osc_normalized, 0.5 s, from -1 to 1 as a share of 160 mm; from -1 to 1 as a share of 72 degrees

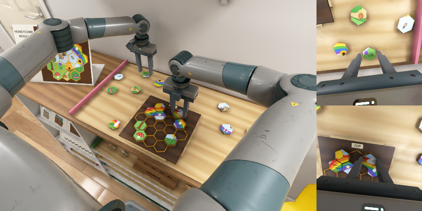R 586 -51 43, 0 0 -100, -1 -100 0, 45. L 765 233 43, 0 0 -100, -2 100 0, 56. Base. Camera 120 -238 674, 55 35 -76, 49 -87 -4

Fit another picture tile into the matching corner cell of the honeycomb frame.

[-0.002, 0.002, -0.049, 0.000, 0.000, 0.000, 0.46, -0.001, -0.001, -0.068, 0.000, 0.000, 0.000, 0.12, 0.000, 0.000, 0.000]
